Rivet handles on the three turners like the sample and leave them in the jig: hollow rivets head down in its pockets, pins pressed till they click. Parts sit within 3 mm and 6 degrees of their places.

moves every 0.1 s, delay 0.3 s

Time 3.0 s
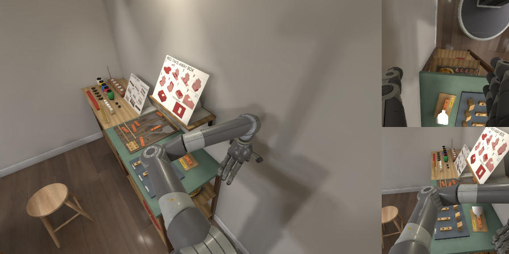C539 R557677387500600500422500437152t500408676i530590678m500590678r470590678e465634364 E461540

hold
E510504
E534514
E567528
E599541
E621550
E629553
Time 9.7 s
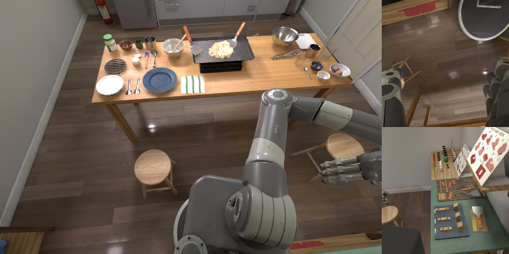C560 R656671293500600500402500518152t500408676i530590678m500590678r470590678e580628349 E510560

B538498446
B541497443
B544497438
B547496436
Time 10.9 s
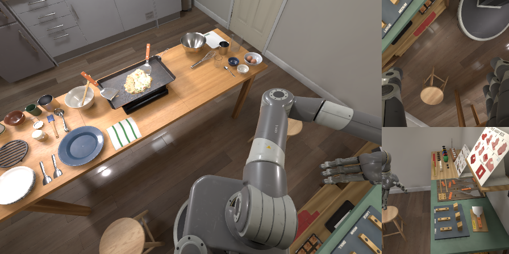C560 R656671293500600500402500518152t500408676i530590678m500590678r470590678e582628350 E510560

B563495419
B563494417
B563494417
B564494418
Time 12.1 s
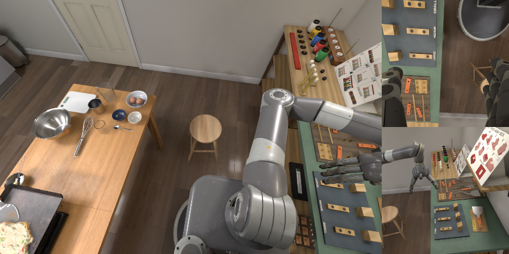C560 R656671293500600500402500518152t500408676i530590678m500590678r470590678e582628350 E510560

B555496431
B553496435
B551496437
B548497441
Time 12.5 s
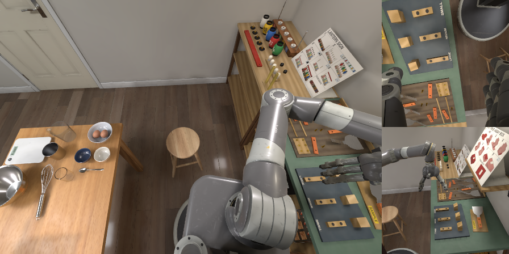C560 R656671293500600500402500518152t500408676i530590678m500590678r470590678e581628350 E510560

B545497446
B542497448
B540498452
R500500500 B537498458
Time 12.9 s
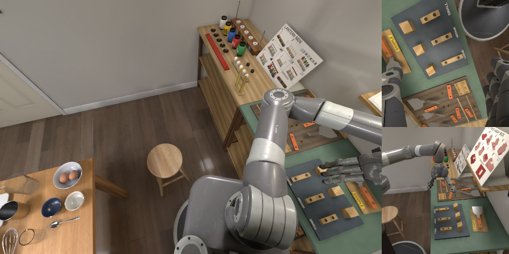C560 R656671292500600500402500518152t500408676i530590678m500590678r470590678e581628349 E510560

B533499461
B530499465
B527499469
R500500500 B523499473
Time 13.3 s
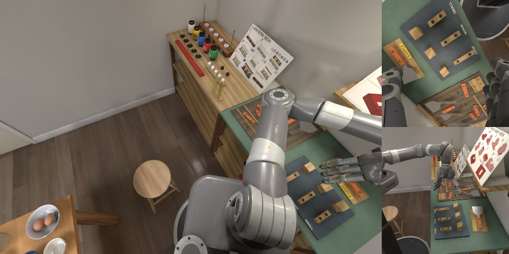C560 R655671293500600500402500518152t500408676i530590678m500590678r470590678e580628349 E510560

B520500479
B516500483
R499500500 B512500485
B508500489
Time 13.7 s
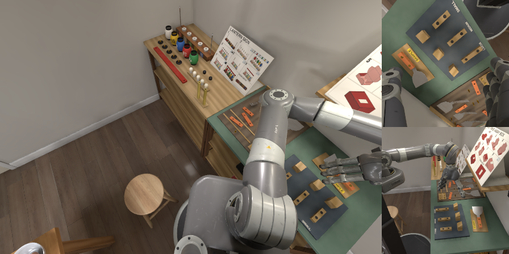C560 R655671293500600500402500518152t500408676i530590678m500590678r470590678e578628348 E510560

B505500493
R500499500
hold
hold
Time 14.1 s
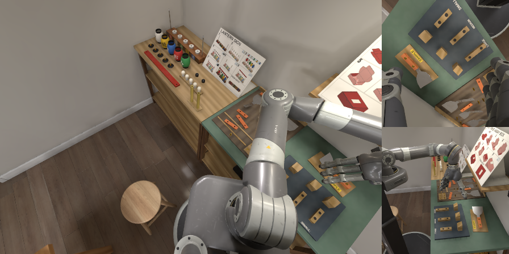C560 R655671293500600500402500518152t500408676i530590678m500590678r470590678e578628348 E510560

hold
hold
hold
hold
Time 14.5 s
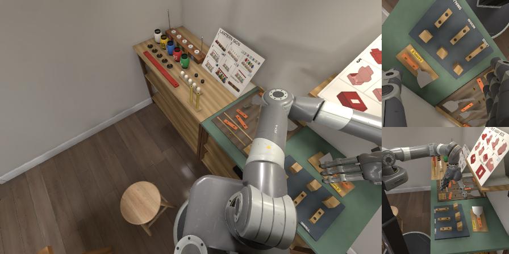C560 R655671293500600500402500518152t500408676i530590678m500590678r470590678e578628348 E510560

E495499
E476497
E445495
E411492
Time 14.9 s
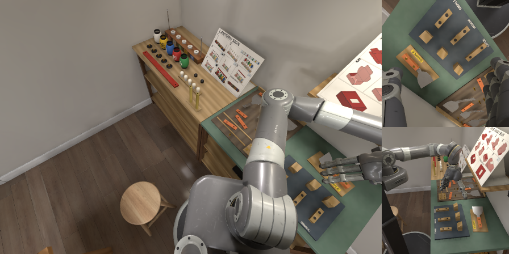C559 R655671295500600500401500516152t500408676i530590678m500590678r470590678e576628349 E509560

E385490
E372489
E376490
E395492
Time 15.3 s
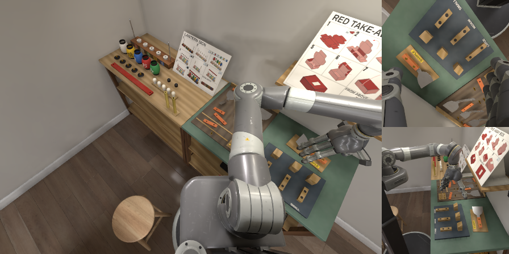C558 R629672339500600500401500485152t500408676i530590678m500590678r470590678e538629367 E491558

E427494
hold
hold
hold
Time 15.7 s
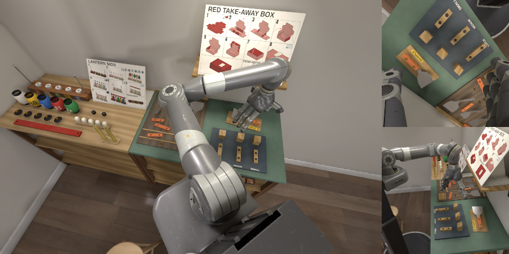C556 R566672387500600500419500441152t500408676i530590678m500590678r470590678e472629369 E464556

hold
hold
hold
hold
hold
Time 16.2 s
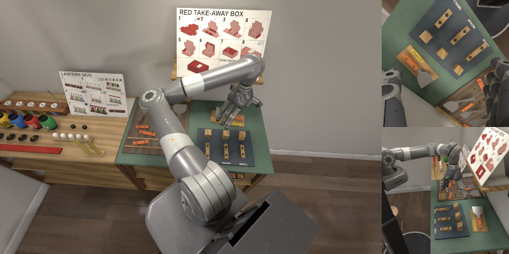C555 R557672391500600500423500437152t500408676i530590678m500590678r470590678e464629367 E460556

hold
R500499500e499500500
Re500500501
Re500500501
Re500500501
Re500500501
Re500501501
Re500501501
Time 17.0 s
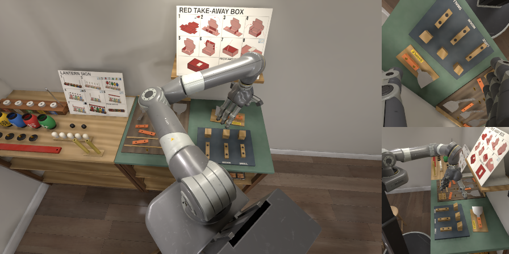C555 R557669391500600500423500437152t500408676i530590678m500590678r470590678e464627367 E460556

R500499500e500501501
Re501501501
Re501500500
Re501500500
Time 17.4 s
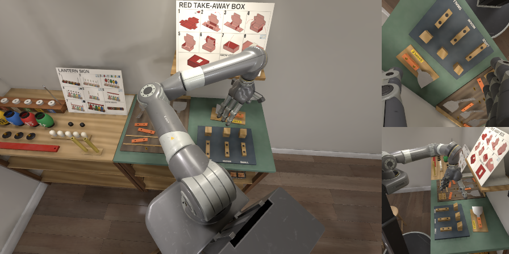C555 R557663391500600500423500437152t500408676i530590678m500590678r470590678e464620368 E460556

Re500502499
Re501502499
Re501503499
Re501503499
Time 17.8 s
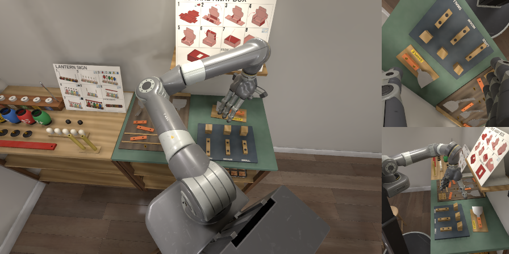C555 R557656391500600500423500437152t500408676i530590678m500590678r470590678e465614368 E460556

Re502502499
Re501502498
Re502503498
Re502503497
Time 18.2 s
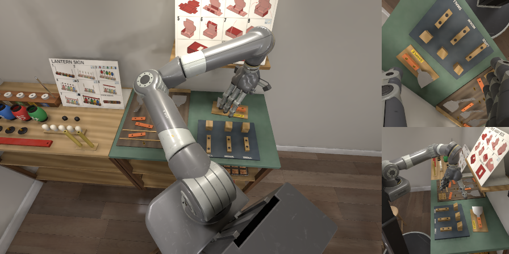C555 R557647391500600500423500437152t500408676i530590678m500590678r470590678e465607367 E460556

Re502503497
Re502503497
Re502503497
Re502503496
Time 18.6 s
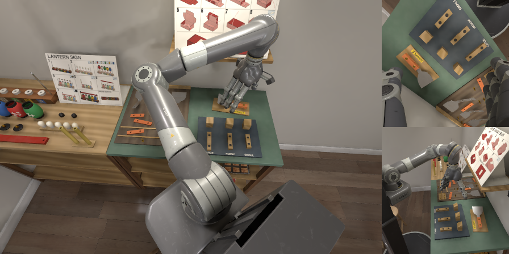C555 R557637391500600500423500437152t500408676i530590678m500590678r470590678e466598366 E460556

Re502504496
Re502503496
Re502503496
R500501500e502503496
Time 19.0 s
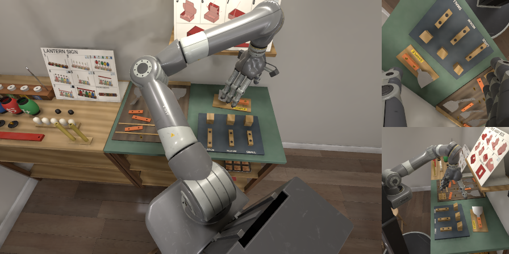C555 R557628391500600500423500437152t500408676i530590678m500590678r470590678e467591365 E460556

R500501500e502503497
Re501502498
Re501502499
hold
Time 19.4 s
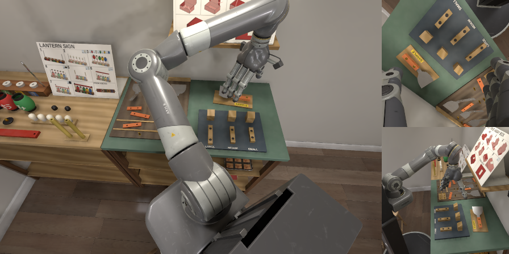C555 R557622391500600500423500437152t500408676i530590678m500590678r470590678e468585363 E460556

hold
hold
hold
Ri500501499r500501499
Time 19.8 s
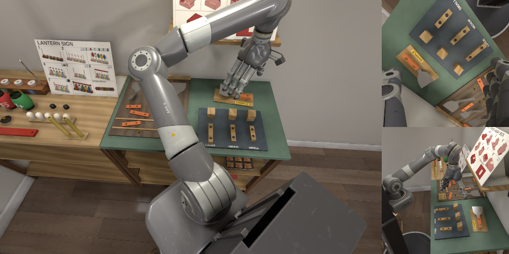C555 R557620391500600500423500437152t500408676i530590678m500590678r470590678e468584363 E460556

Ri500509496r500509496
Ri500517491r500517491
Ri500527485r500527485
Ri500521487r500521487
Ri500516489r500516489
Ri500509492r500509492
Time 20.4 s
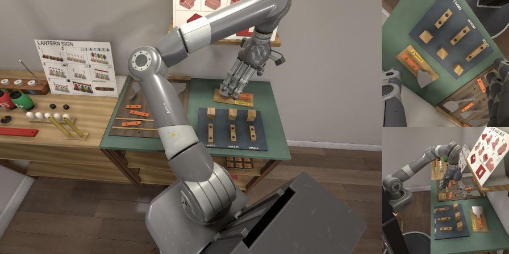C555 R557620391500600500423500437152t500408676i530602673m500590678r470602673e468584363 E460556

hold
hold
R499495500500496500500t500507500m500494500
R496491501500492500500t500512500m500488500
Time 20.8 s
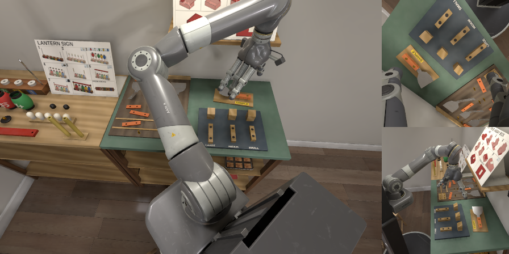C555 R557620391500600500423500437152t500407676i530622659m500590678r470622659e468584363 E460556

R484492503500489500500t500511500m500489500
R472495506500487500500t500509499m500490499
R461497508500485500500t500508499m500490499
R456499509500484500500t500507500m500489500
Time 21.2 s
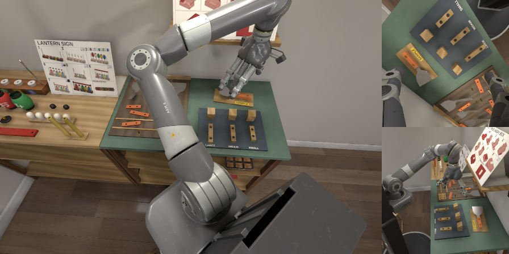C555 R555618391500600500428500431142t500416677i530624657m500581679r470624657e466580360 E460556

R455500510500483500500t500507500m500488500
R455500510500482500500t500507500m500488500
R455500509500482501500t500507500m500488500
R455500509500482501500t500508499m500488500
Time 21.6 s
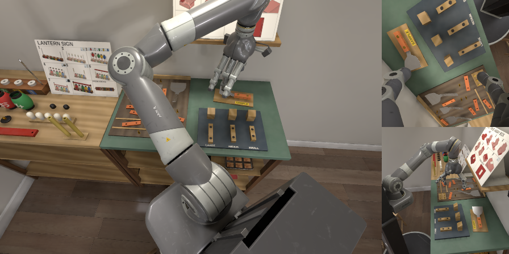C555 R538617395500600500446500416120t500425676i530624657m500568678r470624657e453579350 E460556

R456500510500481500500t500508499m500488500
R456500510499481500500t500509499m500488495
R455500509499482501500t500509500m500488490
R456500509500482501500t500510500m500487483
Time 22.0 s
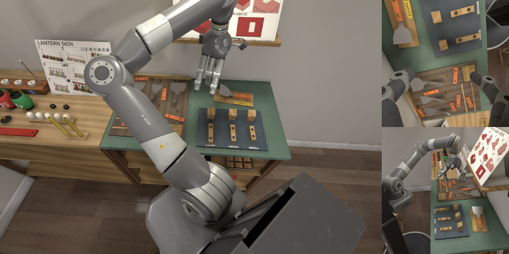C555 R518617399500600500472500404097t500434676i530624657m500553678r470624657e443578339 E460556

R456501509500482501500t500510500m500489487
R458502509500482500500t500510499m500489492
R464508508500482500500t500512492m500490498
R470515507500481501500t500512488m500488500
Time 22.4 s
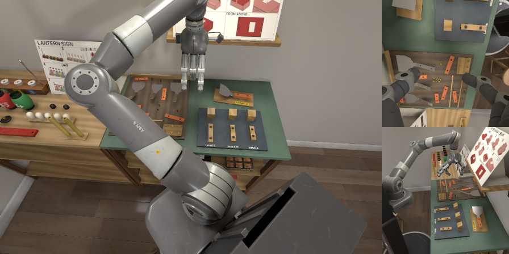C555 R498617403500600500500500400069t500443676i530624657m500536665r470624657e437576330 E460556

R480524505500481501500t500513484m500488500e492512494
R487532503501482501500t500512488m500494499
R494540501500482500500t500509493m500496499
R498543500500482500500t500506498m500498500
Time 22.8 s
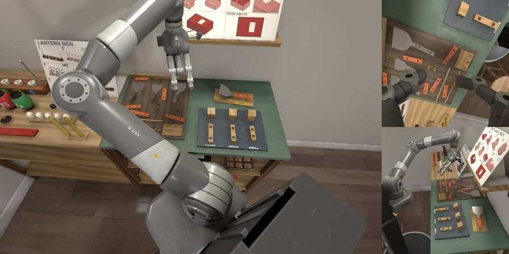C555 R483621407500600499529499404042t500459667i530624657m500523661r470624657e433579326 E460556

R500545500500482500500t500505500
R500545500501482500500t500505501
R500545499501482500500t500507501e492522500
R501545499500482500500e493522501
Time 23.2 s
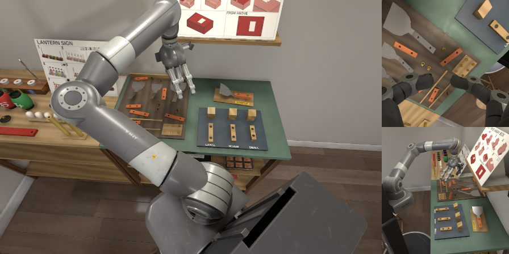C555 R481641407500600499558499418024t500470657i530624657m500518660r470624657e429586325 E460556

R501545500500482500500t500506500e494520500
R500545500500482500500t500505500e495519500
R500543500500482500500t500501499m500497499e495520500
R500540500501484500500t500505497i500497503m500490495r500497503
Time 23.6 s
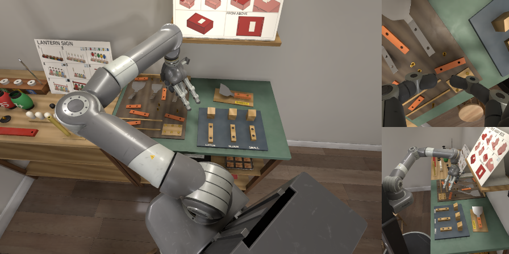C555 R481662407500600499578499438017t500476658i530624657m500517660r470624657e426595325 E460556

R500530500501490500500t500501499i500500501m500498499r500500501
R500518500501495500500t500502500i500501500m500503501r500501500
R500508500t500500501
hold
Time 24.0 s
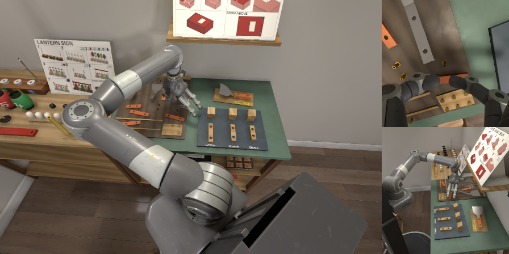C555 R481678407500600499590499456009t500480657i530623658m500512658r470623658e425603326 E460556

R500500500500500500500
hold
R500501500i500502498r500502498
R500505501
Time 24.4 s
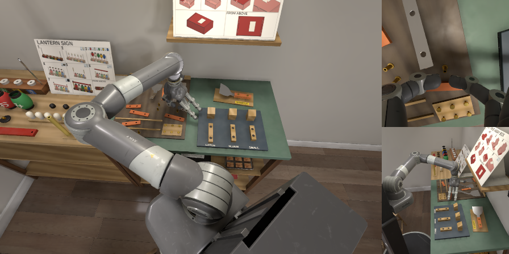C555 R481681407501600500591499459013t500480658i530623659m500517660r470623659e425604326 E460556

R501511502
R502512502
R501510501
R500506500
hold
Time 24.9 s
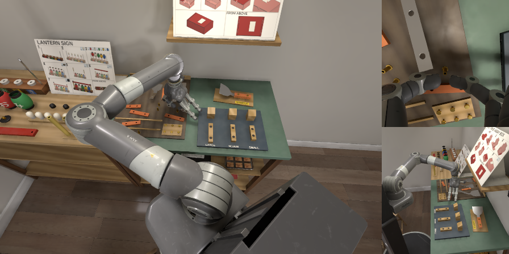C555 R481685408501600500591499459013t500480657i530623659m500517660r470623659e425606327 E460556

hold
Rt500504500i500502498m500496500r500502498
Rt500505500m500495500
hold
